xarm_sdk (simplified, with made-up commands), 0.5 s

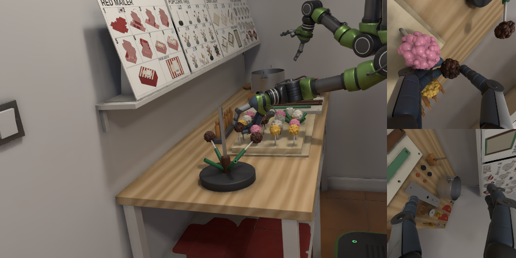R 458 -506 308, 68 -52 -52, 41 -31 86, 126, tips 0 -75 146, 12 74 147, -12 74 147. L 554 241 106, 70 25 -67, 45 57 69, 31, tips 0 24 144, 12 -24 146, -12 -25 146. Base. Camera 191 1496 507, 38 -88 -29, -92 -36 -12
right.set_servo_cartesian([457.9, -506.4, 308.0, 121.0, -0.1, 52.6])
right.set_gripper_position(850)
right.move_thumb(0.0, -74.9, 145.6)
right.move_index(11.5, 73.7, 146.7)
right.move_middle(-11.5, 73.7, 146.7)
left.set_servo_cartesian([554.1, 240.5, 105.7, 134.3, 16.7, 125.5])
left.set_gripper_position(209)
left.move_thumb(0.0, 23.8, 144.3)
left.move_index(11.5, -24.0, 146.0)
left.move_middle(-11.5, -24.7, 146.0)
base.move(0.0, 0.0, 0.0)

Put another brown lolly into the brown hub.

right.set_servo_cartesian([457.9, -506.4, 308.0, 121.1, -0.1, 52.6])
right.move_index(11.5, 73.6, 146.8)
right.move_middle(-11.5, 73.6, 146.8)
left.set_servo_cartesian([553.6, 240.4, 143.4, 134.3, 16.6, 125.5])
left.set_gripper_position(110)
left.move_thumb(0.0, 14.3, 141.5)
left.move_index(11.5, -15.8, 144.0)
left.move_middle(-11.5, -16.5, 144.1)
base.move(0.0, 0.1, 0.0)
